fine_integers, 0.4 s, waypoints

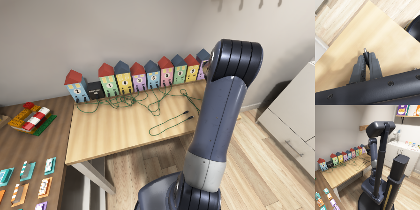R 428 -341 43, -22 -35 -91, -84 54 0, 11. Base. Head -16 48. Camera 17 130 601, 64 -19 -74, -28 -96 0
42802,-34139,4256,13243,-24127,2908,1070,0,0,0,-2862,8335

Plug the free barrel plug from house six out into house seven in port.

47087,-34487,6999,18709,-20789,4107,0,1,0,-1,-2750,8339
